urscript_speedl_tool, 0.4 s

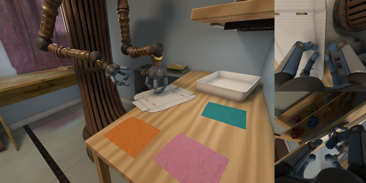R -82 300 833, 73 64 -22, 61 -77 -19, 15, tips 0 0 179, 34 0 132, 0 35 132, -34 0 132. L 122 355 827, 0 100 0, -96 0 27, 28, tips 0 25 176, 23 -1 176, 0 -23 175, -23 0 175. Base. Camera 1178, -1 40 92, 100 4 0

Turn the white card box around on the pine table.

speedl(in_tool([0.001, 0.000, 0.000, 0.00, 0.00, 0.00]), a=5) # right
rq_move(235) # right
set_thumb([0.000, 0.000, 0.000]) # right
set_index([0.000, 0.000, 0.000]) # right
set_middle([0.000, 0.000, 0.000]) # right
set_ring([0.000, 0.000, 0.000]) # right
speedl(in_tool([-0.024, -0.025, -0.002, -0.01, 0.00, 0.39]), a=5) # left
rq_move(224) # left
set_thumb([0.000, -0.003, 0.001]) # left
set_index([0.000, 0.000, 0.000]) # left
set_middle([0.000, 0.000, 0.000]) # left
set_ring([0.000, 0.000, 0.000]) # left
set_base([0.000, 0.000, 0.000])
